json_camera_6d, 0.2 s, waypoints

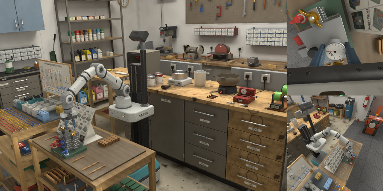R -545 239 1946, 5 96 28, 86 -18 48, 42. Base. Camera 954, -5 -96 -29
{"arm": {"position": [-0.545, 0.239, 1.946], "rotation": [-0.508, -0.221, 0.833, 0.860, -0.183, 0.476], "gripper": 0.042}, "base": [0.000, 0.000, 0.000]}

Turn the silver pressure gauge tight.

{"arm": {"position": [-0.545, 0.239, 1.947], "rotation": [-0.175, -0.273, 0.946, 0.983, -0.098, 0.153], "gripper": 0.032}, "base": [0.000, 0.000, 0.000]}
